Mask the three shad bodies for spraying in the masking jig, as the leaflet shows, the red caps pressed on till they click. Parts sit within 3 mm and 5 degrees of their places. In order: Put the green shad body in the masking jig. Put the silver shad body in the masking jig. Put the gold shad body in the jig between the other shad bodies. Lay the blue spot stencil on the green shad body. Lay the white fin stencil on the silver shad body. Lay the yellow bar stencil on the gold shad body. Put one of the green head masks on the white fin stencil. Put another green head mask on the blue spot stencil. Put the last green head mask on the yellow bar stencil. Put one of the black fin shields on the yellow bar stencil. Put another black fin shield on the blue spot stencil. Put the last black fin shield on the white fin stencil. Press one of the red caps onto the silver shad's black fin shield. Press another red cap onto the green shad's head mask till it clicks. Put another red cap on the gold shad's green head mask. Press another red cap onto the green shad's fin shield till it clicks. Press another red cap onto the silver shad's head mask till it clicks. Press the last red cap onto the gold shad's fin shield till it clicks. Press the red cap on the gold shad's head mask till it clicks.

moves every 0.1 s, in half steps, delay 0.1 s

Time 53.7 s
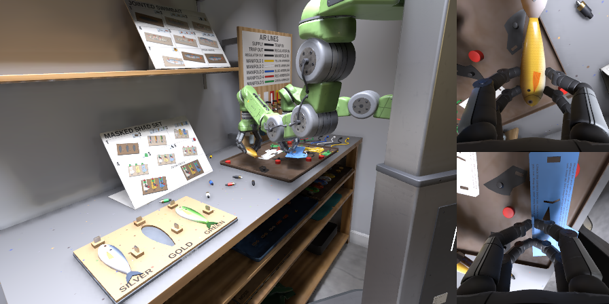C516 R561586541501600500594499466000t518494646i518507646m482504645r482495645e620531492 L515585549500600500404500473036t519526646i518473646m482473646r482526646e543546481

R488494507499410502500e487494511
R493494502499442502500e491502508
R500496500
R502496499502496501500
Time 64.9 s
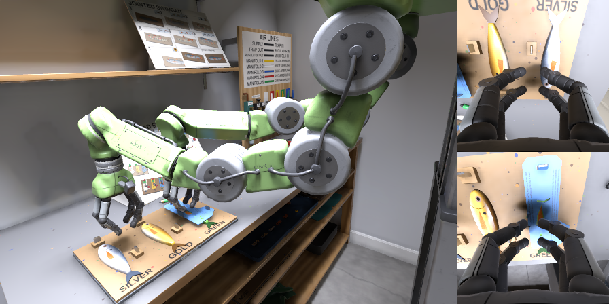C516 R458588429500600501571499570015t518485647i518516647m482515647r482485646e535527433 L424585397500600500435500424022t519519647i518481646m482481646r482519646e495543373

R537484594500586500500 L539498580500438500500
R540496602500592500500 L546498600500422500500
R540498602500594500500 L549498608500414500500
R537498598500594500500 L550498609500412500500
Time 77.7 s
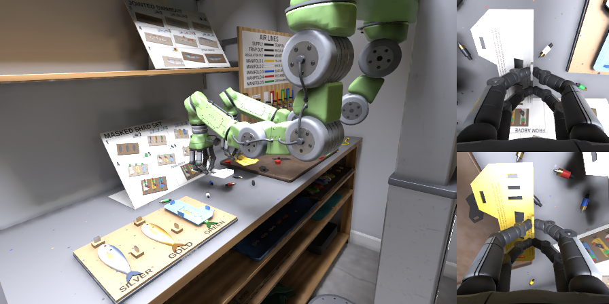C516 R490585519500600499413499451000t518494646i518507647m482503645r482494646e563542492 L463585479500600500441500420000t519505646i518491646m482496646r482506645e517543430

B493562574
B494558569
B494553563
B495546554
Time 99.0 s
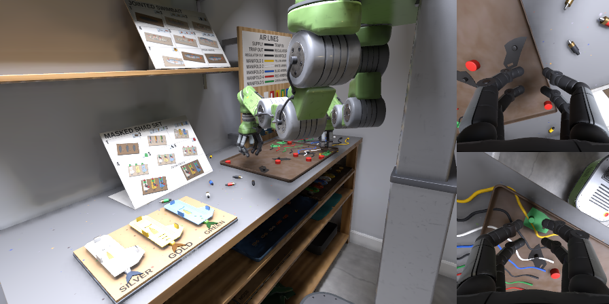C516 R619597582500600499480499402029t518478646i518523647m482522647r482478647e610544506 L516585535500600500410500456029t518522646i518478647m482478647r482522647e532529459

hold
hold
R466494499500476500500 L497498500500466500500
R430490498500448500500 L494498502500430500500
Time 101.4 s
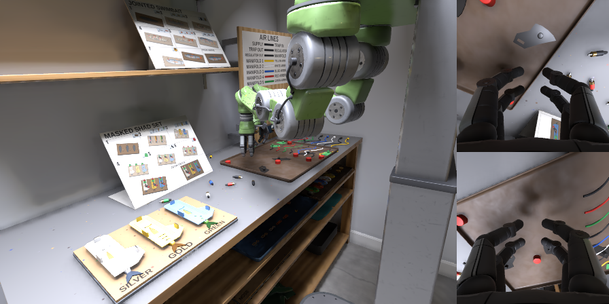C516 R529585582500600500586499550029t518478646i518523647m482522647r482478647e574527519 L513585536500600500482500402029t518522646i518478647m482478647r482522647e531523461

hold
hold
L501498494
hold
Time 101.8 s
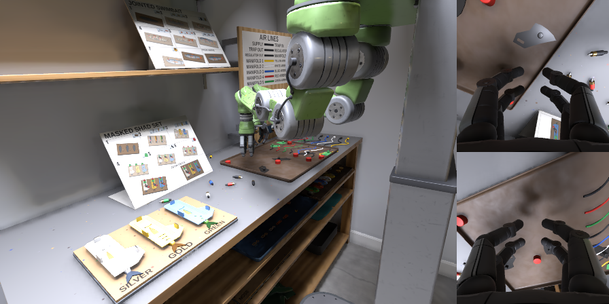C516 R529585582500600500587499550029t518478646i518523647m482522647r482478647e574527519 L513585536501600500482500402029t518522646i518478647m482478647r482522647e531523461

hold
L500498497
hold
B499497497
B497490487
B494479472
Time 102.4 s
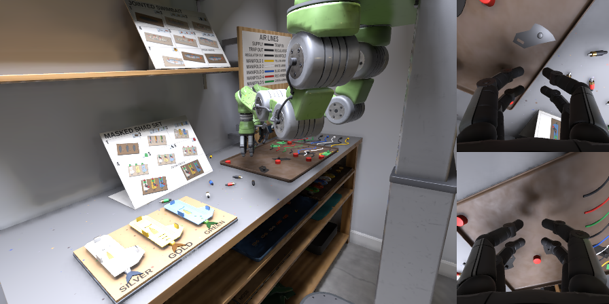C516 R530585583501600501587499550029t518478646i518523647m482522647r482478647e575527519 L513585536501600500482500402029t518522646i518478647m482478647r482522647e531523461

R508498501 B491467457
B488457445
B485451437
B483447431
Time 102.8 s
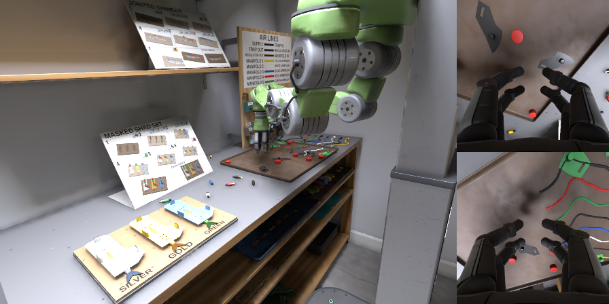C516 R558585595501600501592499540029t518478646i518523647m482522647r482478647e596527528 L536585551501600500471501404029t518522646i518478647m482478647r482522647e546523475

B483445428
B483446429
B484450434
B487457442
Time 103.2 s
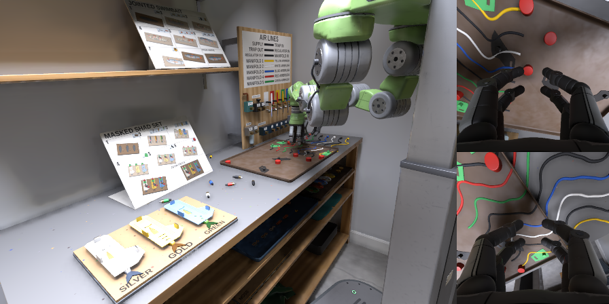C516 R614585612500600500598500521029t518478646i518523647m482522647r482478647e637527537 L584585573500600500452500412029t518522646i518478647m482478647r482522647e577523495

B490464453
B493474466
B496486481
hold
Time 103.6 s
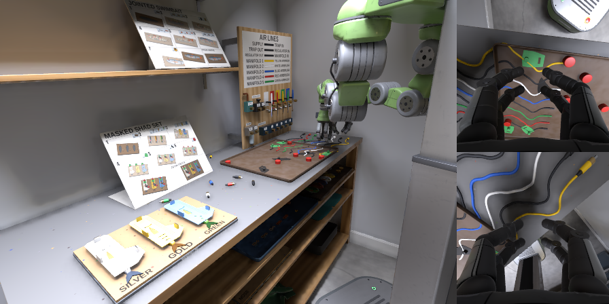C516 R654585616500600500600500507029t518478646i518523647m482522647r482478647e665527539 L619585582500600500440500420029t518522646i518478647m482478647r482522647e600523506

hold
hold
hold
hold
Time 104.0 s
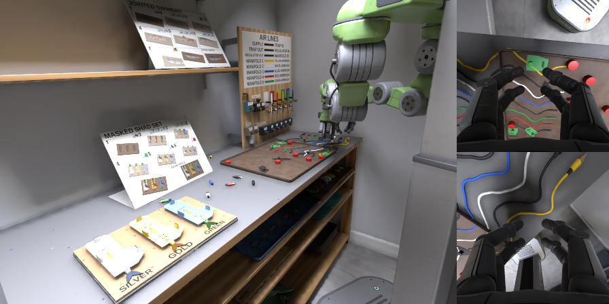C516 R655585615501600500600499506029t518478646i518523647m482522647r482478647e667527539 L620585582501600500439500420029t518522646i518478647m482478647r482522647e602523506

hold
hold
hold
hold
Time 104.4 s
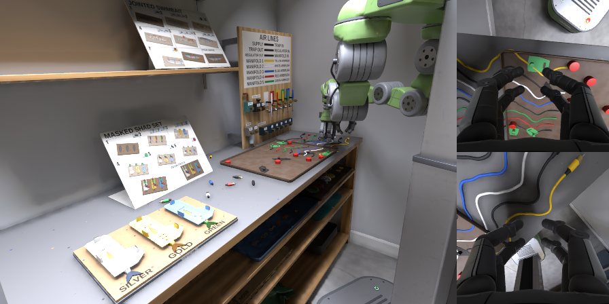C516 R657585616500600500600500505029t518478646i518523647m482522647r482478647e668527539 L621585582500600500439500420029t518522646i518478647m482478647r482522647e602523506

Re500498504 L490516498500464500500e496516505
Re500496504 L487536500500432500500e494522504
L487554500500434500500
L489556499502456501500
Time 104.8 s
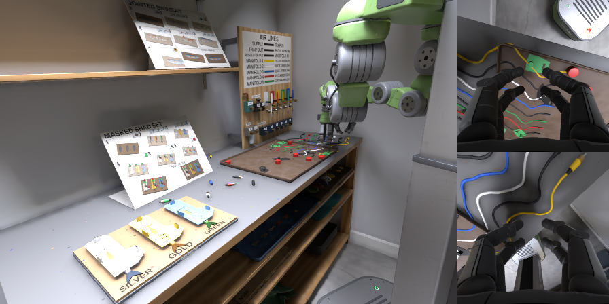C516 R656585616501600500600499506029t518478646i518523647m482522647r482478647e667527539 L620589582501600500460500409029t518522646i518478647m482478647r482522647e602526507

L493538497502478501500
hold
L499498497
hold
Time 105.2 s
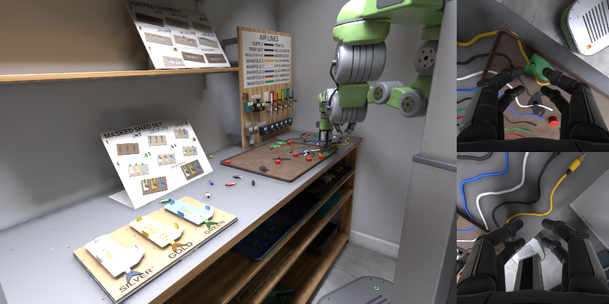C516 R656585616501600500600499506029t518478646i518523647m482522647r482478647e667527539 L618597582500600500479500402029t518522646i518478647m482478647r482522647e601528507

L499502497t500498500i500503500m500503500r500497500e499490506
L501512498t500496500i500506500m500505500r500495500
L503524499500502500500t500496500m500505500r500495500
L504528497t500496500i500506500m500505500r500495500
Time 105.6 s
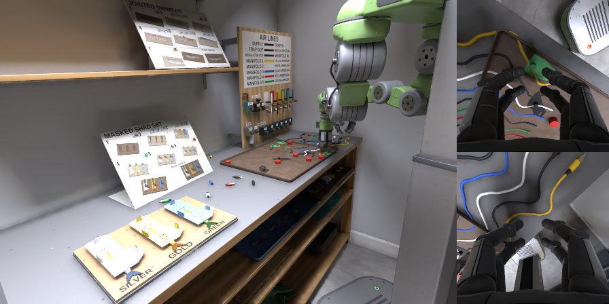C516 R656585616501600500600499506029t518478646i518523647m482522647r482478647e667526539 L618598583500600500479500402025t518521646i518480647m482480647r482520647e601527507

L501520498t500496500i500506500m500505500r500495500
L499510497t500496500i500506500m500505500r500495500
L499502497t500496500i500506500m500505500r500495500
Lt500496501i500506500m500505500r500495500
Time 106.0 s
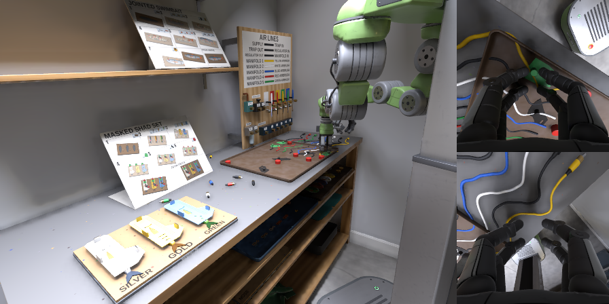C516 R656585616501600500600499506029t518478646i518523647m482522647r482478647e667526539 L619602583500600500478500402014t518516646i518486647m482485647r482514647e602529508

Lt500501500i500501499m500505500r500495500
Lt500501500m500505500r500495500
Lm500505500r500494500
Lt500499500i500502499m500503500r500497500
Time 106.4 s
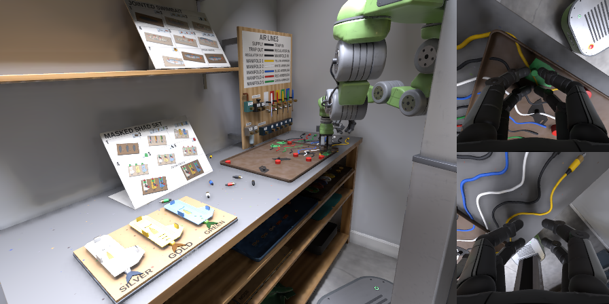C516 R656585616501600500600499506029t518478646i518523647m482522647r482478647e667526539 L619602583500600500478500402012t518515647i518487647m482491647r482509647e602529508

Lt500495498i500508497m500506497r500494497
Lt500491497i500514495m500511494r500489494
Lt500488495i500519492m500515491r500485491
Li500516493
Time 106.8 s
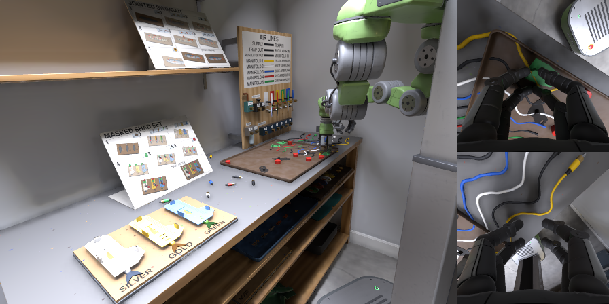C516 R656585616501600500600499506029t518478646i518523647m482522647r482478647e667526539 L619602583500600500478500402007t518513646i518490646m482494646r482506646e602529508

Lt500493498i500510496m500510496r500491496
Lt500496499i500506498m500505498r500495498
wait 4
L499484497
R496498500500504500500 L497466496
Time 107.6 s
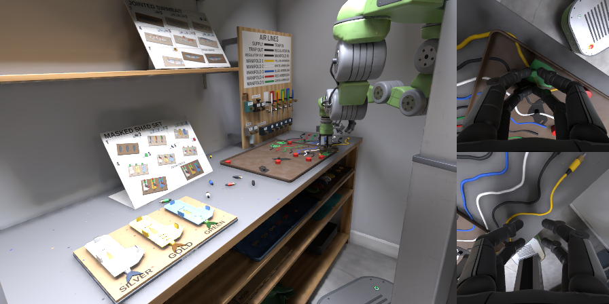C516 R656585616501600500600499506029t518478646i518523647m482522647r482478647e667526539 L619602583500600500478500402007t518513646i518491646m482494646r482506646e602529508

R472496509500520500500 L486440496
R450496516500536500500 L471424495
R459496512500530500500 L452428493t500494498i500508497m500508497r500493497
R481498502 L440448491t500493497i500510496m500509496r500491496
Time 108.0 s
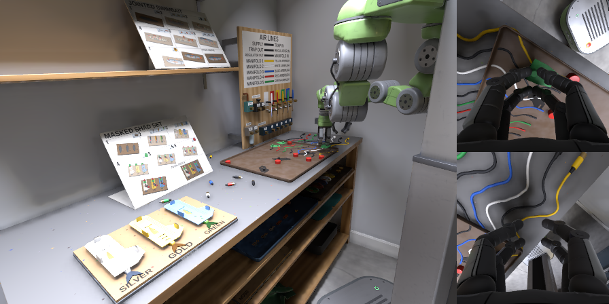C516 R650585618501600499599499489029t518478646i518523647m482522647r482478647e665526542 L615590583500600501478501402007t518513646i518491646m482494646r482506646e600525506

L455474492t500492496i500512495m500511495r500489495
L485488495t500491496i500513494m500512494r500488494
Lt500492497i500512495m500511495r500490495
L501498498t500496499i500506498m500506498r500495498
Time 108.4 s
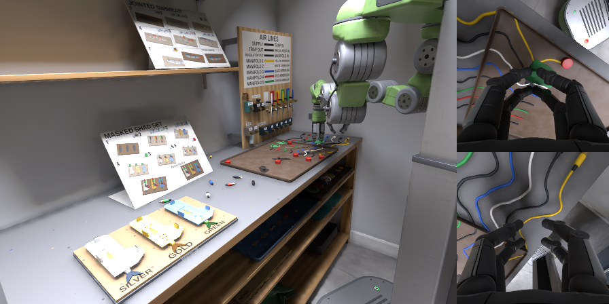C516 R649585618501600500599499487029t518478646i518523647m482522647r482478647e664526543 L608585582500600500478500402006t518512646i518491646m482494646r482505646e596523505

hold
hold
Li500507497
R500496496
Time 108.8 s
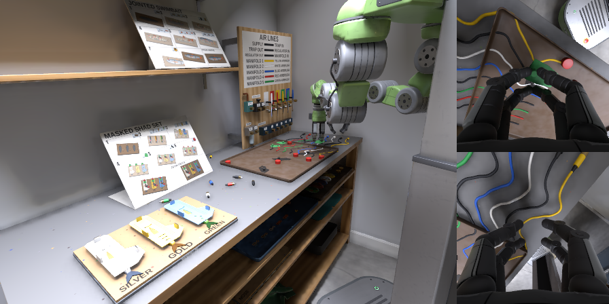C516 R649585619500600500599500487029t518478646i518523647m482522647r482478647e664526543 L608585582500600500478500402007t518513646i518490646m482494646r482506646e596523505

R500496496
hold
hold
hold
B502500508
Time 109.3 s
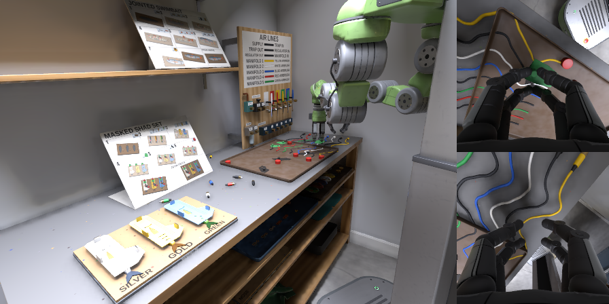C516 R649585618500600500599500487029t518478646i518523647m482522647r482478647e664526542 L608585582500600500478500402007t518513646i518491646m482494646r482506646e596523505

B507501523
B512502541
R494500499501500498500 B515503555
R494500499 B518504565
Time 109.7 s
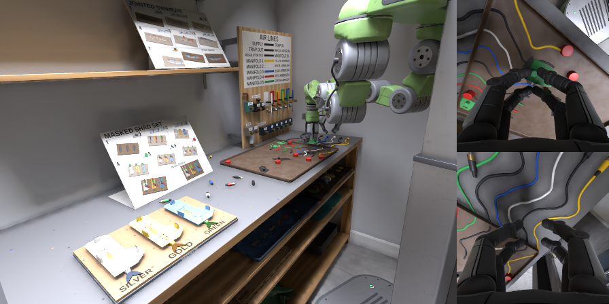C516 R634585621500600500600500495029t518478646i518523647m482522647r482478647e657526546 L596585581500600500486500401007t518513646i518491646m482494646r482506646e591523504

B520505571
B520505572
B519504569
B517504562
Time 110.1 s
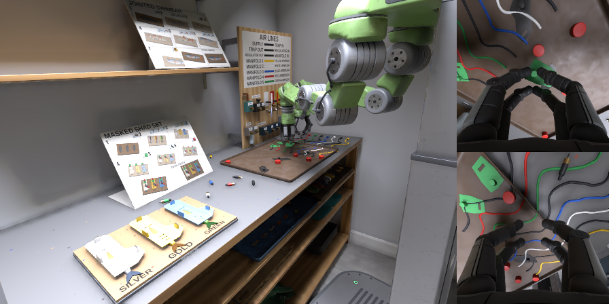C516 R592585623501600500599499515029t518478646i518523647m482522647r482478647e631526553 L563585576500600500506500400007t518513646i518491646m482494646r482506646e575523500

B514503550
R503498497 B509502535
B505501518
hold
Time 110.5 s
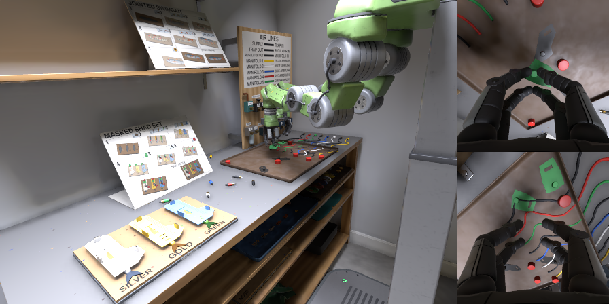C516 R566585619501600500596499528029t518478646i518523647m482522647r482478647e612526555 L543585569500600500519500402007t518513646i518491646m482494646r482506646e565523494

hold
hold
hold
hold
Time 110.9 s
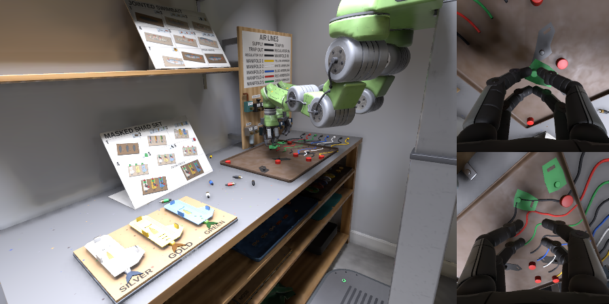C516 R567585619501600500596499528029t518478646i518523647m482522647r482478647e611526555 L544585569500600500519500402007t518513646i518491646m482494646r482506646e564523494

hold
hold
hold
R477516510
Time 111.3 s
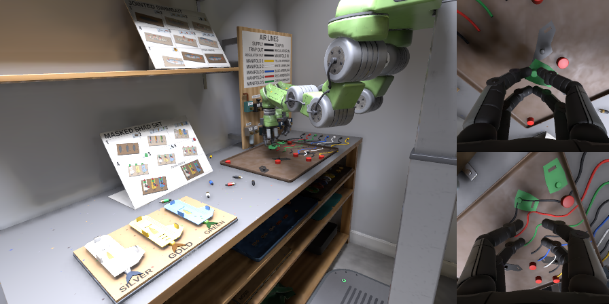C516 R566585619501600500596499528029t518478646i518523647m482522647r482478647e610526555 L543585569500600500519500402007t518513646i518491646m482494646r482506646e564523494

R453536522
R450552525
R466556516501502502500
R484538506e488522510 Le498496504
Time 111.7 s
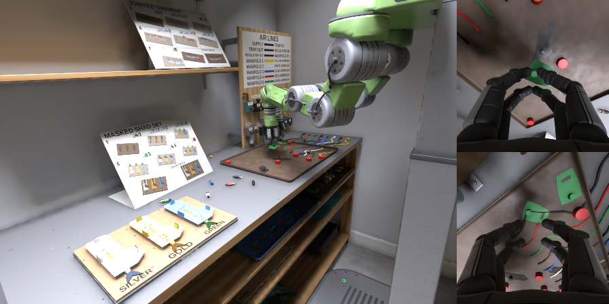C516 R558593623502600499596499528029t518478646i518523647m482522647r482478647e605525561 L543585569500600500519500402007t518513646i518491646m482494646r482506646e564523494

hold
hold
hold
R499514496t500502500i500497500m500497500r500503500e497492503
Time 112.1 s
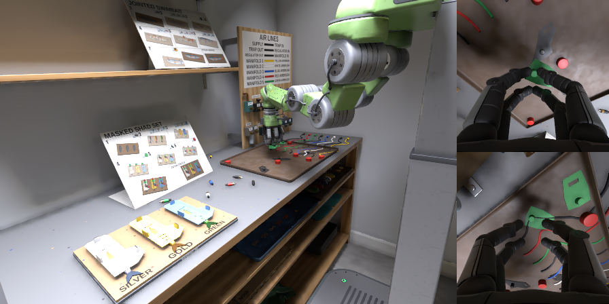C516 R557596624501600500596499527029t518478646i518523647m482522647r482478647e603528562 L544585569500600500519500402007t518513646i518491646m482494646r482506646e564523494

R497528497500498500500t500504500i500495500m500495500r500505500
R499530496
R500520497t500504500i500495500m500495500r500505500
R502508496t500504500i500495500m500495500r500505500
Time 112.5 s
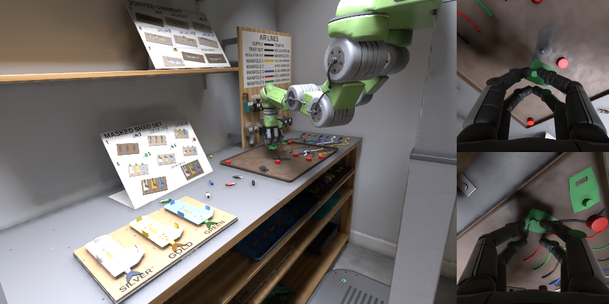C516 R557602624501600500596499528021t518481646i518518647m482518647r482482647e603528562 L543585569500600500519500402007t518513646i518491646m482494646r482506646e564522494

Rt500504500i500495500m500495500r500505500
R502498496t500504500i500495500m500495500r500505500
Rt500504500i500495500m500495500r500505500
Rt500504500i500495500m500495500r500505500
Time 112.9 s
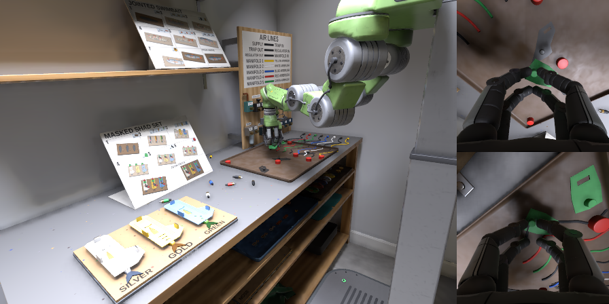C516 R557602624501600500596499528011t518486646i518513647m482513647r482487647e603529562 L544585569500600500519500402007t518513646i518491646m482494646r482506646e564522494

Rt500499500i500495500m500495500r500505500
Rt500499500i500500499m500495500r500505500
Rm500495500r500505500
Rt500507498i500494497m500495497r500505497
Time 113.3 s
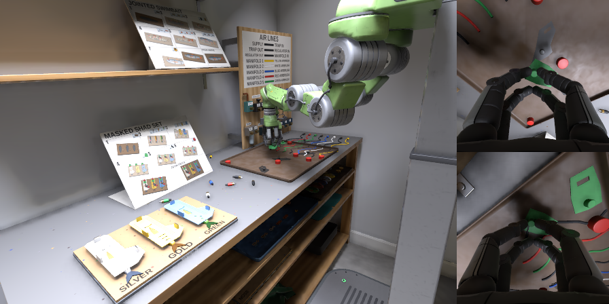C516 R557602624501600500596499528010t518485647i518511647m482507647r482493647e603529562 L544585569500600500519500402007t518513646i518491646m482494646r482506646e564522494

Rt500511496i500486495m500489494r500511494
Rt500513495i500482492m500485491r500515491
Ri500482492
Rr500514493
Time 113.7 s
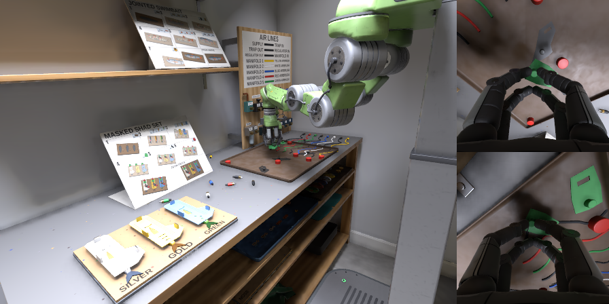C516 R557602624501600500596499528006t518487646i518510646m482506645r482495645e603529562 L544585569500600500519500402007t518513646i518491646m482494646r482506646e564522494

Rm500487493
hold
Lt500495498i500506498
hold
R502496496 L495498494500504500500
R500486497e498502501 L475498477500522500500
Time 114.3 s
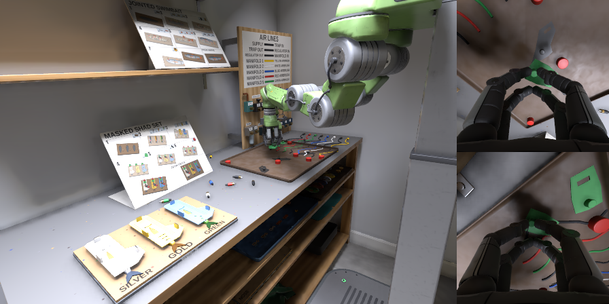C516 R557602624500600500596499528006t518487646i518510646m482506645r482495645e603529562 L543585569500600500519500402007t518513646i518490647m482494646r482506646e564522494

R500472497500502500500 L449498457500546500500
R498454489502512499500 L429498440500566500500t500494498i500507497m500507497r500493497
R493442477502528499500 L417496432500576500500t500493497i500509496m500508496r500492496
R487452461500554500500 L412500425500580500500t500492496i500511495m500510495r500490495
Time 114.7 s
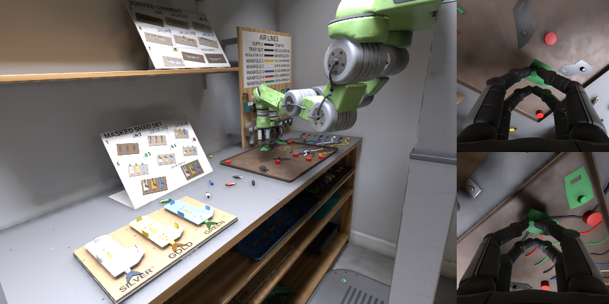C516 R556596623501600501598499522006t518487646i518510646m482506645r482495645e603528561 L532585560500600500484500401006t518513646i518490647m482494646r482506646e560526489

R480468449500576500500 L412500428500580500500t500491496i500512494m500512494r500488494
R477484443499588498500 L412500428498582501500t500491496i500514494m500513494r500487494
R476490442499590498500 L411498431498582501500t500490496i500515493m500514493r500486493
R476494442497590500500 L413498430498582501500
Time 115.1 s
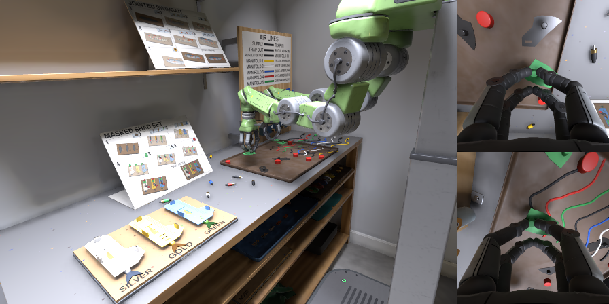C516 R552590613501600500595499469006t518487646i518510646m482506645r482495645e603531555 L514585546500600501432501426005t518512646i518491646m482494646r482505646e553531480

R477494440498590501500 L412498428500580500500r500485493
R479492442500590500500 L413498427500580500500
R477492440499590498500 L416498430498580501500
R477494443499588498500 L426498439498570501500
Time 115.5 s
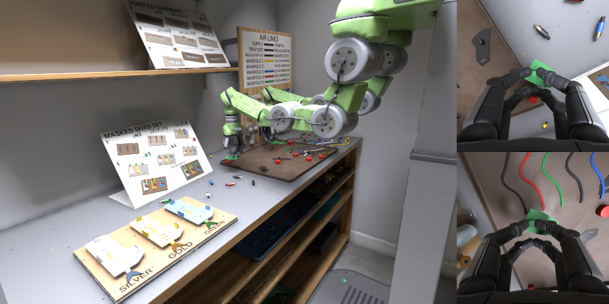C516 R547589601500600500557500418006t518487646i518510646m482506645r482495645e603536549 L495585532501600501403501475005t518512646i518491646m482494646r482505646e546535474

R479496445500590500500 L441498453498556501500
R479496442500590500500 L468498472500532503500
R479494442498590501500 L490498488
R480494443497590500500 Lt500491496i500513494m500512494r500488494
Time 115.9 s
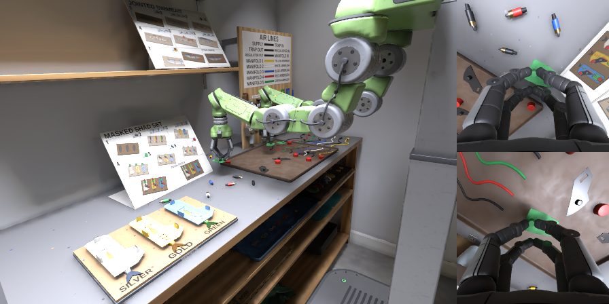C516 R542588589500600500496500400006t518487646i518510646m482506645r482495645e602541543 L485585523500600500400500509005t518512646i518491646m482494646r482505646e540536471

R479494445497590500500 L504498499500500500500t500495498i500508497m500507497r500493497
R477494443500590500500 Lt500496499i500506498m500506498r500495498
R477494443500590500500
R477494443500590500500 Lt500495498
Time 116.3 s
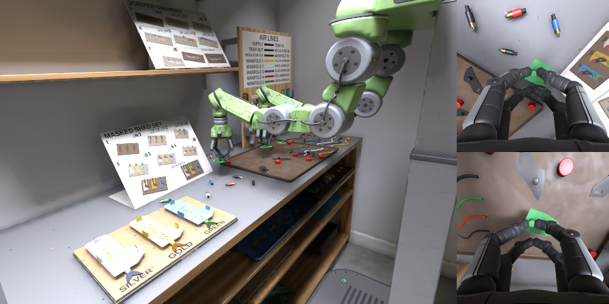C516 R537587578500600500436500423006t518487646i518510646m482506645r482495645e600545538 L485585523500600500400500509006t518513646i518490646m482494646r482506646e540537471

R479494442498590501500
R479494442498590501500e490500477 Le494512505
R479494442498590501500e492492475
R479494445499590498500e489490478
